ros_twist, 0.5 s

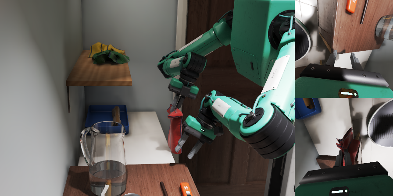R 396 -45 186, 34 0 -94, -94 1 -34, 6. L 393 160 102, 50 0 -86, 86 0 50, 45. Base. Camera 639 1175 618, -10 -95 -30, -99 10 2

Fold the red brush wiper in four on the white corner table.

right_twist: {linear: {x: -0.003, y: -0.002, z: 0.000}, angular: {x: -0.01, y: -0.01, z: 0.02}}
right_gripper: {position: 0.005}
left_twist: {linear: {x: -0.001, y: 0.000, z: 0.000}, angular: {x: 0.00, y: 0.00, z: 0.00}}
left_gripper: {position: 0.045}
cmd_vel: {linear: {x: 0.000, y: 0.000}, angular: {z: 0.000}}
